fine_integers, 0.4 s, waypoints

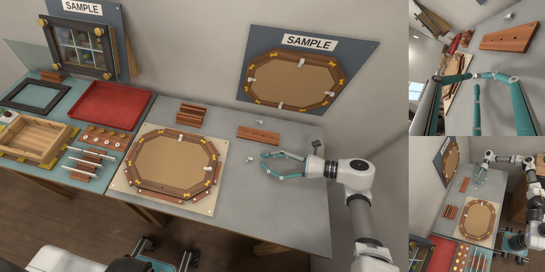R 586 -382 886, 16 89 -42, -8 -42 -91, 26, tips 0 -20 200, 17 10 199, -17 10 200. Base. Camera 186 -238 1583, 53 13 -84, 25 -97 1
58635,-38186,88551,-20017,1834,-1157,2604,0,-1953,19956,1696,971,19929,-1664,955,19952,0,0,0

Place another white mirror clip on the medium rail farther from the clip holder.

56297,-37095,88667,-19413,5588,-3558,2626,0,-1949,19959,1719,991,19938,-1680,973,19960,0,-22,1
